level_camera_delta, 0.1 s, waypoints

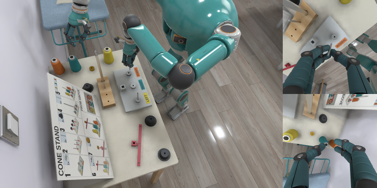R -276 713 675, -27 93 -26, -70 -37 -61, 22, tips 0 -20 145, 12 19 146, -12 19 147. L -39 826 643, -5 100 -7, 51 8 86, 0, tips 0 8 145, 12 -7 147, -12 -3 145. Base. Camera 964, 2 87 49, 100 -2 0

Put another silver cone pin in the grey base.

R500500500499500499501t500499501i500500500m500500500 L491543516500500500500t500496498i500506497m500500500 B500500500
